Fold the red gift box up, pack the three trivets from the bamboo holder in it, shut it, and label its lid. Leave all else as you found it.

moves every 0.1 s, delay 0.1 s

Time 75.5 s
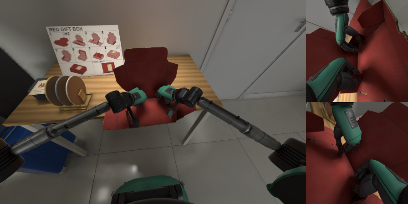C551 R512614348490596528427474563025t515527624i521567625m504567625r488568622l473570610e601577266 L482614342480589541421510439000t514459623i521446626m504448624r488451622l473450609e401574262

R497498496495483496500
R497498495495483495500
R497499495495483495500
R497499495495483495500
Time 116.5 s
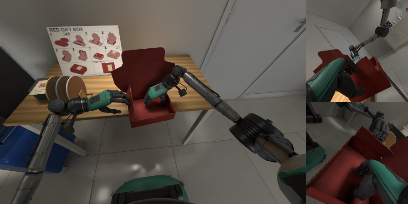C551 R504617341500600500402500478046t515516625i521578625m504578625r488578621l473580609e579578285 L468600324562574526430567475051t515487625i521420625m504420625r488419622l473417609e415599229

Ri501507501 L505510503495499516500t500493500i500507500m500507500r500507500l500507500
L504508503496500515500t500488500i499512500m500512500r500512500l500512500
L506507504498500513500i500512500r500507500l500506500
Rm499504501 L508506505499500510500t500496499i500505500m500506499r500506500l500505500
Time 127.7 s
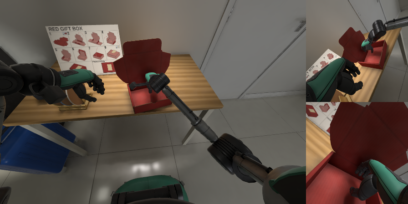C551 R496604364494596527481473594044t515517624i521576625m504576625r488577621l472579609e562592274 L449573318508598516457517411021t515471625i521435626m504435626r487435622l473433610e400587239

R527470475496496499500
R527470476497497500500
R527470476497497499500
R526472477497497499500
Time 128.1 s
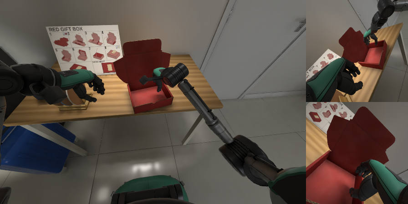C551 R508590353494597522475477594046t515516624i521578625m504577625r488578621l472580609e574591272 L449573318508598516457517411021t515471625i521435626m504435626r487435622l473433610e400587239

R517482484
hold
R501500499499499500500
hold
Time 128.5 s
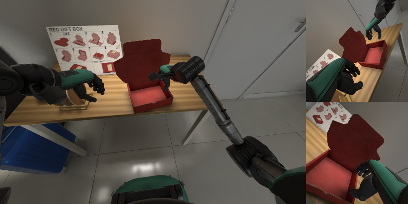C551 R512585349494598520473479594046t515516624i521578625m504577625r488578621l472580609e577590271 L449573318508598516457517411021t515471625i521435626m504435626r487435622l473433610e400587239

hold
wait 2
R500499499 L500500499
L500500498
R500499499
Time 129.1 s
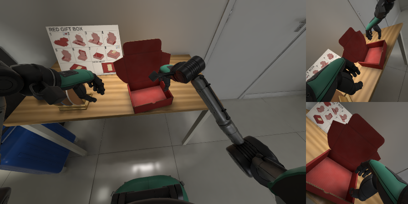C551 R512585349494598520473479594046t515516624i521578625m504577625r488578621l472580609e577590271 L449573318508598516457517411021t515471625i521435626m504435626r487435622l473433610e400587239

hold
hold
hold
B500497504
B501488517
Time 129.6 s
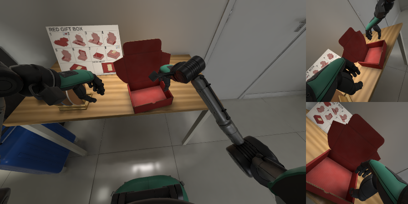C551 R513585349494598520473479594046t515516624i521578625m504577625r488578621l472580609e577590271 L449573318508598516457517411021t515471625i521435626m504435626r487435622l473433610e400587239

B502475535
B503465549
B503463552
L502499500 B502468544
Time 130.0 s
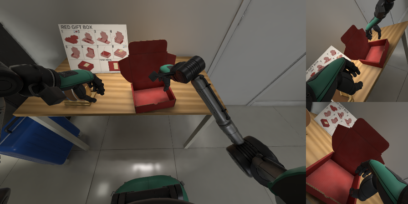C551 R512585349494598520473479594046t515516624i521578625m504577625r488578621l472580609e576590271 L449573318508598516457517411021t515471625i521435626m504435626r487435622l473433610e399587239

B501480528
hold
hold
hold
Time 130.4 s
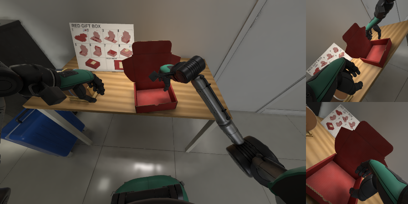C551 R513585349494598520473479594046t515516624i521578625m504577625r488578621l472580609e577590271 L449573318508598516457517411021t515471625i521435626m504435626r487435622l473433610e400587239

hold
hold
hold
hold
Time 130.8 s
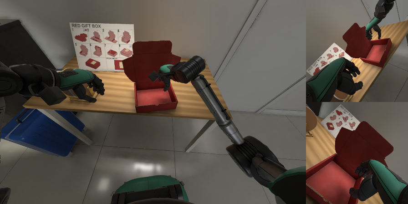C551 R512585349494598520473479594046t515516624i521578625m504577625r488578621l472580609e577590271 L449573318508598516457517411021t515471625i521435626m504435626r487435622l473433610e399587239

hold
R521494503500498500500 L496499507503506503500
R543489506499495500500 L493499514506513506500
R554487507499494500500 L491499517507516508500
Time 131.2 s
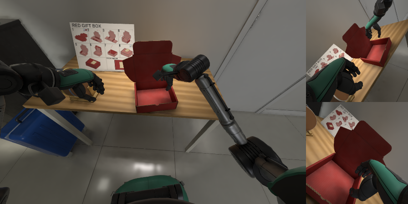C551 R518584350494598520471479593046t515516624i521578625m504577625r488578621l472580609e579590271 L448573320506598518452518414021t515471625i521435626m504435626r487435622l473433610e400587239

R553487507499494500500 L491499517508517508500
R552486507499494500500 L490499517508517507500
R553486507499494500500 L489499517508516507500
R553487507499494499500 L490499517507516507500
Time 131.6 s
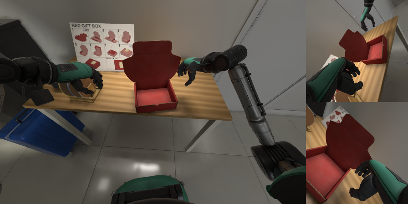C551 R539579353492598518463481591046t515516624i521578625m504577625r488578621l472580609e592585267 L444573327501596528431521430021t515471625i521435626m504435626r487435622l473433610e396584241

R553487507499494499500 L490499517508516508500
R552487507499494500500 L490499517508516508500
R549488506499494500500 L489499517508516507500
R532492504 L487499517507516507500
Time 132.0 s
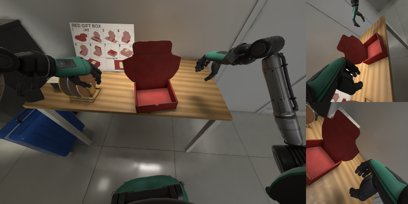C551 R563573356491598515454482587046t515516624i521578625m504577625r488578621l472580609e602578263 L439572336498592540414518453021t515471625i521435626m504435626r487435622l473433610e394580244

L484500516507516508500
L480500514508517508500
L475501513508517507500
L469502511507516507500
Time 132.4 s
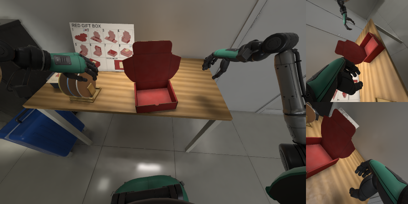C551 R566572356492599515453483587046t515516624i521578625m504577625r488578621l472580609e603577263 L431572342499587550404512477021t515471625i521435626m504435626r487435622l473433610e393576247

L464503509507516508500
L455504507508516508500
L448504505508516508500
L444504503507515508500
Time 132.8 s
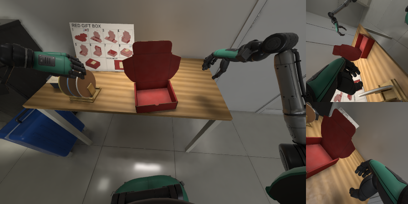C551 R566572356492599515453483587046t515516624i521578625m504577625r488578621l472580609e603577264 L414574346502581559400503500021t515471625i521435626m504435626r487435622l473433610e389572248

L443505503507515508500
L443505503507515508500
L447505503507515507500
L466503501504509505500
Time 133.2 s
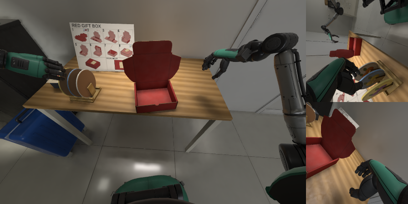C551 R566572356492599515453483587046t515516624i521578625m504577625r488578621l472580609e603577264 L391576347508575566403492521021t515471625i521435626m504435626r487435622l473433610e387565251

L486501500
L499500500500500501500
L501499500
hold
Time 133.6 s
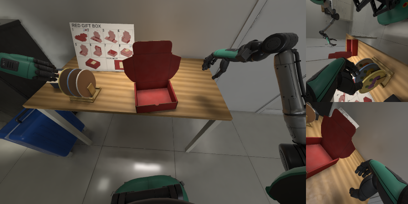C551 R566572356492599515453483587046t515516624i521578625m504577625r488578621l472580609e603577264 L388576347509574567403490524021t515471625i521435626m504435626r487435622l473433610e386564252

R500499500 L500502501t500498500i500503500m500503500r500503500l500503500
L498512507t501494499i500504499m500502499
L497522514t500498500i500502500m500502500
L499525518m500501500
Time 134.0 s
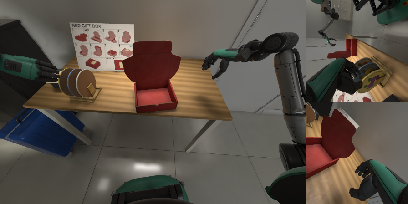C551 R566572356492599515453483587046t515516624i521578625m504577625r488578621l472580609e603577264 L387581350509574566403490524014t515467624i521438625m504437625r487437622l473436609e388564254

L501522517
L502512511
L501504504500500501500
hold
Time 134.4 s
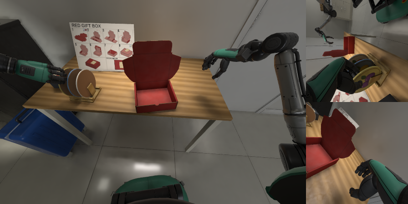C551 R566572356492599515453483587046t515516624i521578625m504577625r488578621l472580609e603577263 L388587355509574566403490524016t515468624i521438626m504438625r487438622l473436609e390564257

Lt500497500i500504500m500503500r500503500l500503500
Lt500495500i500507500m500505500r500505500l500506500
Lt500495500m500505500r500505500
Lt500495500i500507499m500506500r500505500l500506500
